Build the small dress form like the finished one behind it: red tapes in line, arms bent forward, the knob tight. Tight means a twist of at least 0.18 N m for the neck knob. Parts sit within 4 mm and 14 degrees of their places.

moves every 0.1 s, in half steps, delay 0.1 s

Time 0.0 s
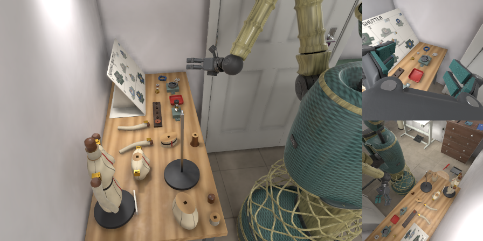C542 R519644511442539572581534547112e613532522

hold
B495500505
B484500516
B469499532
R504496496 B456498546
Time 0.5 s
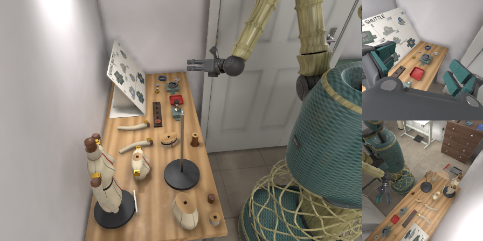C542 R520644505439539569579534551112e615532520

R502496494 B447497553
B445497554
B448498551
B456498542
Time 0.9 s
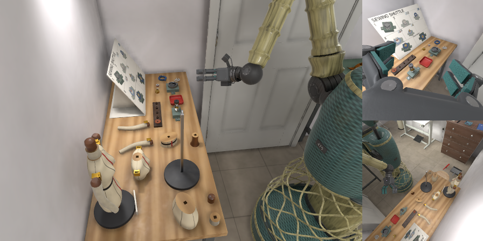C542 R530644483429539558570534563112e620532513

B468499531
R498502500 B484500515
R498502504
hold
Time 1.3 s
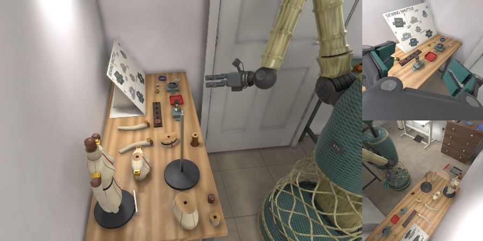C542 R535644475425539554566534567112e623532510

R500500500
hold
hold
hold
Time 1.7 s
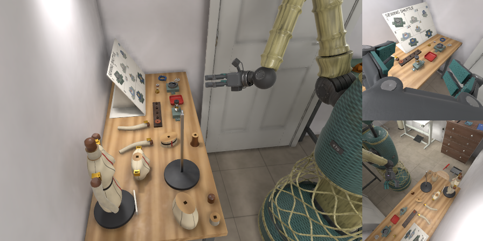C542 R535644476426539554566534567112e624532511

hold
hold
R477510484502510496495
R452520468502520494486
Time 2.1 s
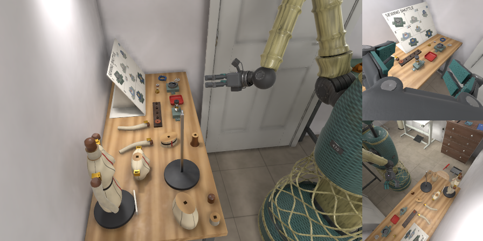C542 R535644476426539555567534566112e623532511

R434534449505522492500e403514402
R434540441505520490491e397526402
R443548436507508492500e405530405
R451556428509494493492e420534414
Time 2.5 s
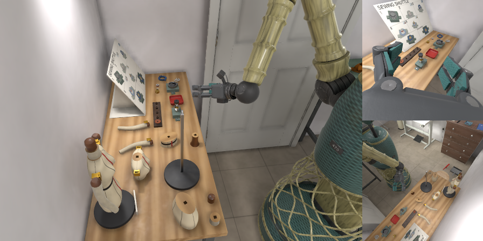C542 R521652465438542567578527556091e605535492

R468562425509480491500e437532431
R483562429509472489493e452528450
R499558436507468484500e464522467
R506558442505468480494e471520480
